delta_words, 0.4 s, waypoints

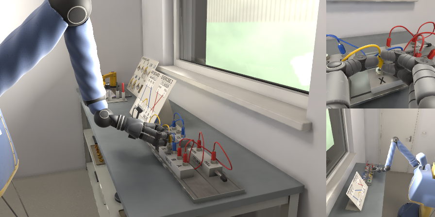R 16 436 1169, 95 31 3, 2 4 -100, 4, tips 0 -15 160, 15 8 161, -15 13 162. Base. Camera 538, 0 27 96, 100 1 0

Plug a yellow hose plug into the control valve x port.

R left 1 down 1 away 1 tipaway 0 close 4t500522485i500484489m500479488 B500500500
